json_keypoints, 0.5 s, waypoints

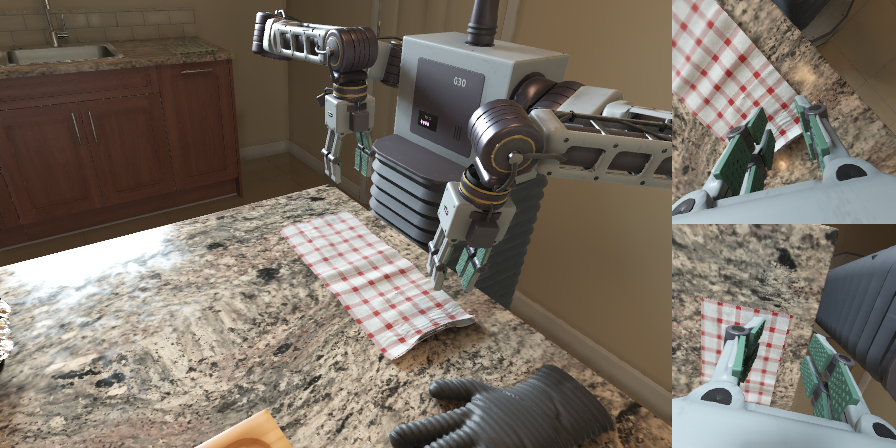R 415 54 118, -3 0 -100, -99 12 3, 56. L 449 385 82, -2 -18 -98, -88 48 -7, 36. Camera 910 748 493, -48 -71 -51, -84 54 3
{"right": {"points": [418.8, 53.8, 238.0, 452.8, 48.9, 116.9, 377.8, 58.2, 119.1]}, "left": {"points": [451.1, 406.5, 200.4, 424.2, 398.7, 80.4, 473.0, 372.1, 84.1]}}

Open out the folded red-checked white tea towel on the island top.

{"right": {"points": [415.3, 98.9, 191.5, 449.4, 97.4, 70.4, 373.9, 101.8, 72.8]}, "left": {"points": [430.2, 365.8, 188.9, 398.9, 367.2, 69.8, 454.4, 362.3, 68.2]}}
